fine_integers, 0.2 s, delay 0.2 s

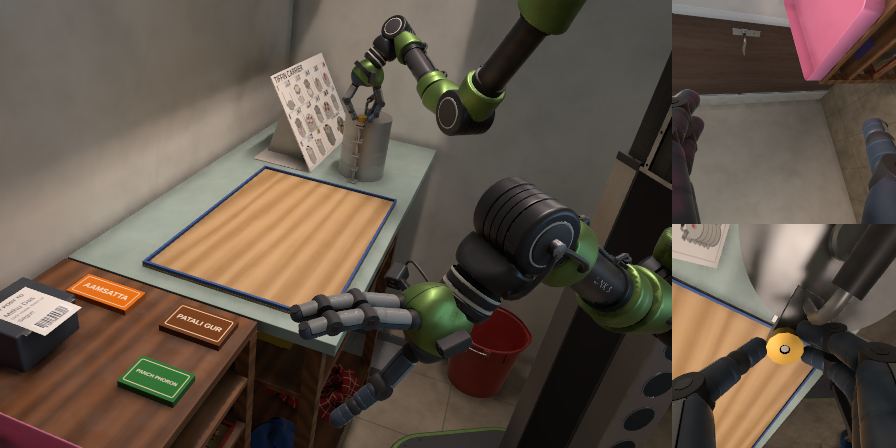R 271 -716 206, -1 0 -100, -100 -5 1, 24, tips 0 -22 144, 12 19 145, -12 20 146. L 565 316 294, 92 19 -34, -33 -6 -94, 126, tips 0 75 145, 12 -74 147, -12 -74 147. Base. Camera 672 670 663, -22 -84 -49, -97 19 12
27054,-71635,20640,22802,-21587,-90,2403,0,-2164,14401,1152,1857,14547,-1152,2042,14600,56518,31633,29374,-15642,12859,-9023,12610,0,7518,14543,1152,-7407,14654,-1151,-7407,14654,0,0,0

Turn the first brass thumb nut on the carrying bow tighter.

26941,-71613,20633,22314,-21967,-52,2349,0,-2465,14501,1152,1553,14647,-1152,1642,14600,56513,31634,29380,-15648,12855,-9030,12610,0,7519,14542,1152,-7410,14652,-1151,-7410,14652,-6,4,3
